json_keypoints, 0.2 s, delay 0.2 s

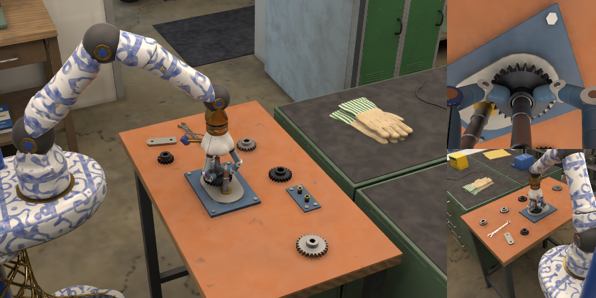R 522 -147 35, -1 -1 -100, 84 55 -1, 30, tips 0 -24 132, 20 12 133, -18 11 132. Base. Camera 17 -1437 1078, 31 76 -57, 92 -39 -2
{"arm": {"points": [523.1, -146.3, 155.0, 501.0, -161.0, 35.4, 542.7, -134.0, 34.7], "thumb": [0.0, -23.6, 132.1], "index": [20.3, 12.0, 132.8], "middle": [-18.4, 10.7, 132.3]}, "base": [0.0, 0.0, 0.000]}

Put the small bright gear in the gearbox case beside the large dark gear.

{"arm": {"points": [522.6, -146.2, 210.6, 493.4, -165.4, 91.1, 549.1, -129.2, 90.2], "thumb": [0.0, -31.1, 131.9], "index": [27.7, 16.3, 131.7], "middle": [-26.8, 16.1, 132.1]}}
